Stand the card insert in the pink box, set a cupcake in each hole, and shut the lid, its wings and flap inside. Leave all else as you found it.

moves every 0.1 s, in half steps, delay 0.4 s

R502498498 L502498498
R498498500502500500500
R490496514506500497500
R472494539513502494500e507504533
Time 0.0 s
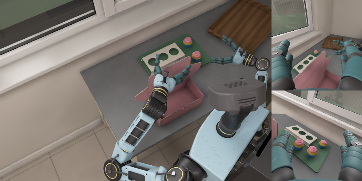C559 R594765465417507555550466580112t519434631i519566631m481566631r481434631e626794368 L525712405539507592592507461112t519566631i519434631m481434631r481566631e466761314

R450490569524502488500e513504557 L499500496
R422484596538504482500e517502582
R395476614550506472500e517496605
R368468621565508461500e518486625
R345460616579510451500e518472637
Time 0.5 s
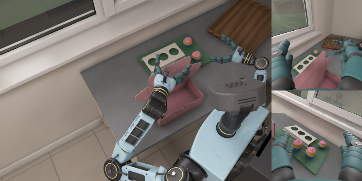C559 R591764470417506555549461578112t519434631i519566631m481566631r481434631e627795373 L525712405538507592592507461112t519566631i519434631m481434631r481566631e466761315

R330454600596510440500e517456645
R322450579612508431500e516438647
R328454552628506425500e515420643
R342462524639502423500e515404633
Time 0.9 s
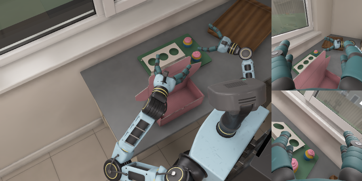C559 R569760492419502559539427556112t519434631i519566631m481566631r481434631e630793394 L525712405538507592592507461112t519566631i519434631m481434631r481566631e466761314

R366478497645496422500e517394617
R395496478646490424500
R428518467640484427500
R462536464627478433500e522382561
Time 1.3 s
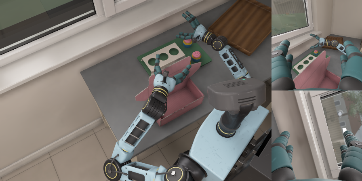C559 R542753504421494561507400500112t519434631i519566631m481566631r481434631e633780419 L525712405538507592592507461112t519566631i519434631m481434631r481566631e466761314

R490548465608474440500e520392545
R510550472587474447500
R519546479564478457500
R520532487542484471500
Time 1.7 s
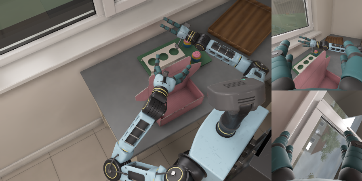C559 R524752501413484546471440425112t519434631i519566631m481566631r481434631e636762433 L525712405538507592592507461112t519566631i519434631m481434631r481566631e466761314

R513516490522490484500
hold
R501500496
hold
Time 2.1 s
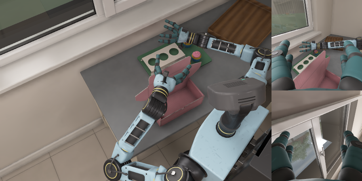C559 R525761497404492527473493404112t519434631i519566631m481566631r481434631e638749437 L525712405539507592592507461112t519566631i519434631m481434631r481566631e466761314

hold
hold
hold
R501496494
